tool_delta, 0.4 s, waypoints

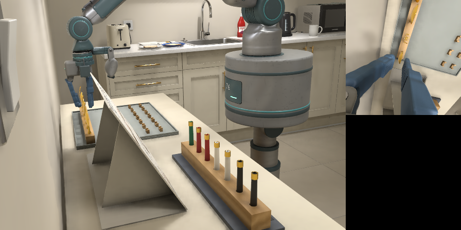R -299 301 1120, 0 100 0, 95 0 30, 22. Base. Camera 444, -1 30 95, 100 4 0

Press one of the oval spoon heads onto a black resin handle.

R500500513500500500500 B500500500
